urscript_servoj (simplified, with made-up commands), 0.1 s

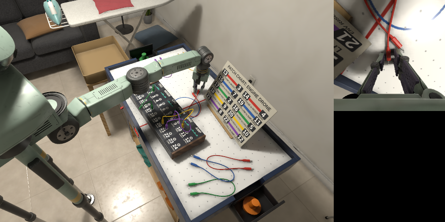R joints 3 90 86 21 94 91 135, 929 -166 780, 1 1 -100, -36 93 0, 23. Torso joints 604. Base. Camera 151 -593 1660, 47 41 -78, 66 -75 0
servoj([0.0493, 1.5630, 1.5027, 0.3720, 1.6479, 1.5820, 2.3494])
rq_move(205)
set_torso([0.604])
set_base([0.000, 0.000, 0.0000])

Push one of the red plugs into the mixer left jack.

rq_move(239)
set_base([0.000, 0.000, 0.0001])
